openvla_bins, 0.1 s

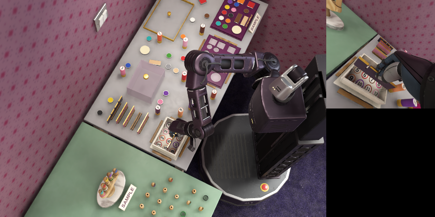R 49 112 1784, -9 38 92, -88 -47 10, 0, tips 13 34 104, 21 44 105, 5 44 105, -8 34 48, -18 34 44. Base. Camera 1801, 2 -35 -94

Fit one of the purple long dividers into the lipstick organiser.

129 128 130 128 125 127 0 128 128 128 128 128 128 128 128 128 128 128 128 128 128 128 128 128 128
